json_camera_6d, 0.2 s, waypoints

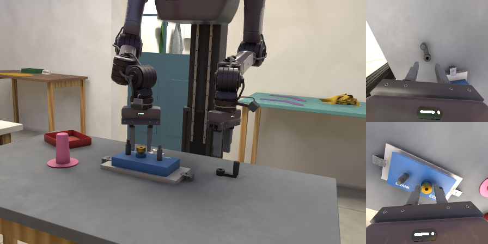R -126 75 998, -4 97 22, -99 -2 -10, 36. L 116 83 990, -5 98 21, -63 13 -76, 42. Base. Camera 362, 5 -98 -21
{"right": {"position": [-0.126, 0.075, 0.998], "rotation": [0.095, 0.223, -0.970, -0.995, -0.021, -0.102], "gripper": 0.036}, "left": {"position": [0.116, 0.083, 0.990], "rotation": [0.773, 0.175, -0.610, -0.633, 0.134, -0.763], "gripper": 0.042}, "base": [0.000, 0.000, 0.000]}

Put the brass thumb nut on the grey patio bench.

{"right": {"position": [-0.127, 0.074, 0.998], "rotation": [-0.350, 0.182, -0.919, -0.936, -0.115, 0.334], "gripper": 0.036}, "left": {"position": [0.116, 0.083, 0.990], "rotation": [0.773, 0.176, -0.610, -0.633, 0.134, -0.763], "gripper": 0.042}, "base": [0.000, 0.000, 0.000]}
